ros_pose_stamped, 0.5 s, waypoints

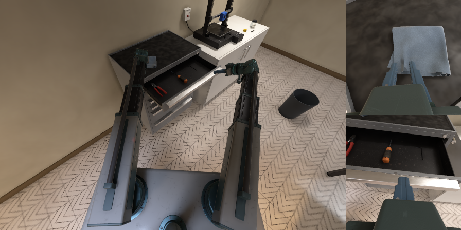R 807 -245 173, 56 57 -60, 72 -70 1, 0. L 908 278 141, 65 20 -73, 29 -96 -1, 24. Camera 34 4 766, 56 3 -83, 6 -100 0
right_pose: {position: {x: 0.8068, y: -0.2454, z: 0.1730}, orientation: {x: -0.822, y: -0.349, z: -0.416, w: 0.170}}
right_gripper: {position: 0.0000}
left_pose: {position: {x: 0.9085, y: 0.2779, z: 0.1412}, orientation: {x: -0.920, y: -0.133, z: -0.363, w: 0.057}}
left_gripper: {position: 0.0237}

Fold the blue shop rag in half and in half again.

right_pose: {position: {x: 0.8070, y: -0.2456, z: 0.1729}, orientation: {x: -0.822, y: -0.349, z: -0.417, w: 0.171}}
left_pose: {position: {x: 0.9424, y: 0.2237, z: 0.1696}, orientation: {x: -0.889, y: -0.118, z: -0.437, w: 0.061}}
left_gripper: {position: 0.0417}
